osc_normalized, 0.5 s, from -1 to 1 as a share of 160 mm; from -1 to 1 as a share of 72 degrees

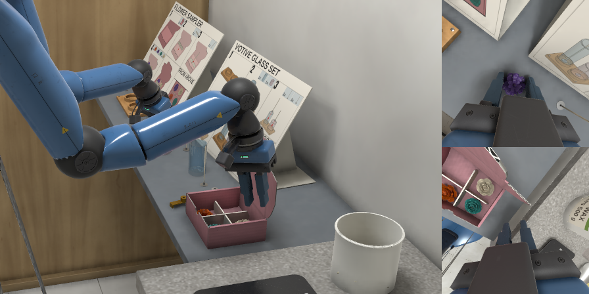R 587 -130 141, 20 -4 -98, 83 -53 19, 22. L 494 533 19, 40 30 -87, 61 -79 0, 47. Base. Camera 219 -1407 848, 20 89 -41, 98 -20 5

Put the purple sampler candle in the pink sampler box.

[0.288, 0.001, 0.248, 0.017, 0.142, 0.472, 0.54, 0.000, 0.000, 0.000, 0.000, 0.000, 0.000, 0.02, 0.000, 0.000, 0.000]
